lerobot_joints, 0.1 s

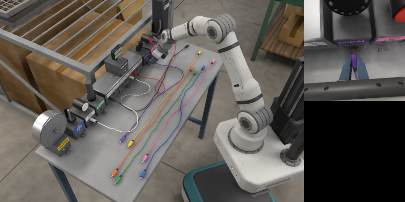R joints 71 37 93 20 27 -39, 308 -618 880, 28 -32 -91, -75 -67 1, 12. Torso joints 431. Base. Camera 711 588 1956, -21 -63 -75, -95 31 0
{"j1.pos": 71.2, "j2.pos": 37.4, "j3.pos": 93.4, "j4.pos": 20.3, "j5.pos": 27.2, "j6.pos": -39.3, "grip.pos": 11, "t1.pos": 431.3, "forward.pos": 0.0, "left.pos": 0.0, "turn_left.pos": 0.0}

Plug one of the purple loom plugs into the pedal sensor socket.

{"j1.pos": 70.9, "j2.pos": 38.8, "j3.pos": 90.9, "j4.pos": 19.2, "j5.pos": 28.3, "j6.pos": -37.8, "grip.pos": 0, "t1.pos": 431.3, "forward.pos": 0.1, "left.pos": 0.0, "turn_left.pos": 0.0}
